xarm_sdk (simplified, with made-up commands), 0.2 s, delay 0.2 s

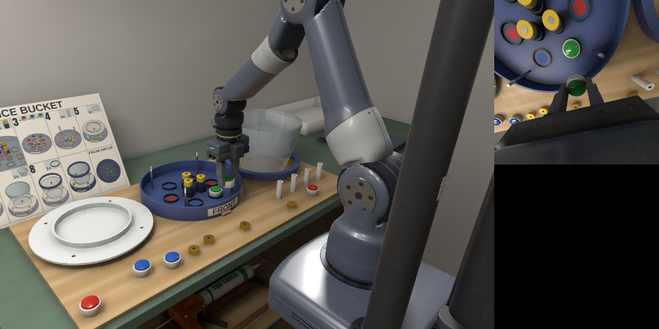R 488 -19 100, -1 0 -100, 0 -100 0, 35. Base. Camera -206 607 583, 64 -64 -42, -69 -72 4
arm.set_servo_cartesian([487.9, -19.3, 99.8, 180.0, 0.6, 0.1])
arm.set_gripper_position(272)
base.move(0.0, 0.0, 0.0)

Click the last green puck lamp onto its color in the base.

arm.set_servo_cartesian([587.3, -13.1, 115.9, 179.9, 0.1, 0.6])
arm.set_gripper_position(201)
base.move(0.2, 0.1, 0.0)
